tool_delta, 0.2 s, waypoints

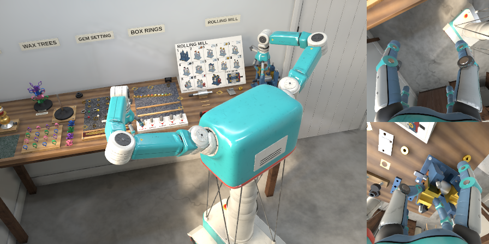R 406 1101 1664, -1 100 0, 100 1 -8, 23, tips 0 -17 122, 76 0 122, 0 19 123, -75 0 122. L -304 1025 1089, -1 100 0, 82 0 58, 126, tips 0 73 123, 73 0 123, 0 -73 123, -73 0 123. Base. Camera 1252, -3 67 74, 100 5 0

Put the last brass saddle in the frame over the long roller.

R500500540501500500486t500515491i500500500m500477486r499500500 L500499501499499500500 B500500500
